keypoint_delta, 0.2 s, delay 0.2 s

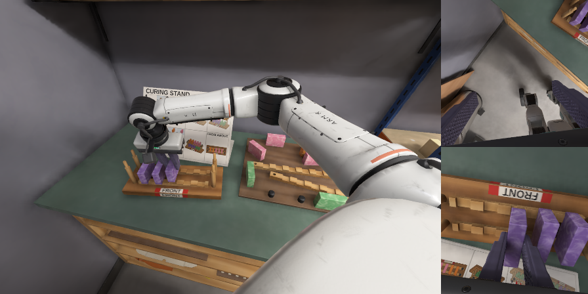R -173 438 420, 2 96 28, -100 0 6, 24. L -415 130 121, 0 100 0, 81 0 59, 128. Base. Head -36 40. Camera 534, 0 64 77, 100 0 0

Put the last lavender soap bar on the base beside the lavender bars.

R501516499476500501524500498 L500500500 B500500500
